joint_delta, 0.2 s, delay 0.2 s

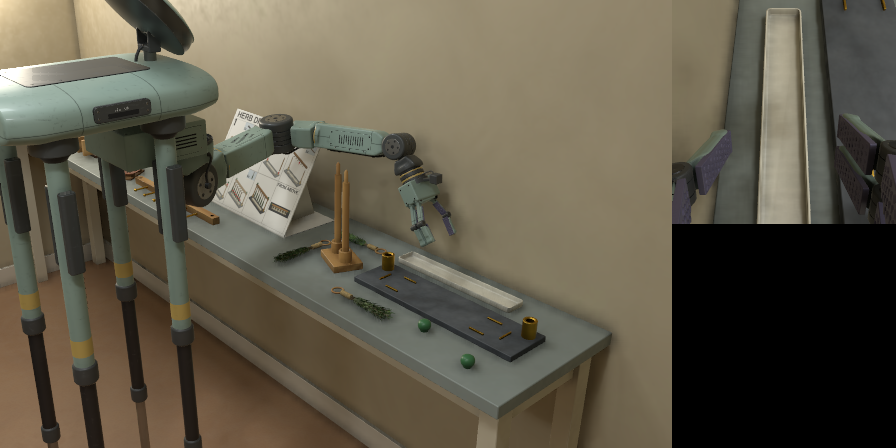R joints -21 94 87 96 74 56 19, 699 -393 110, -1 -61 -79, -100 1 0, 80. Torso joints 618. Base. Camera -665 -1519 892, 62 68 -40, 74 -67 1

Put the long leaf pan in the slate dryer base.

R571460555454554444484500 B500500500
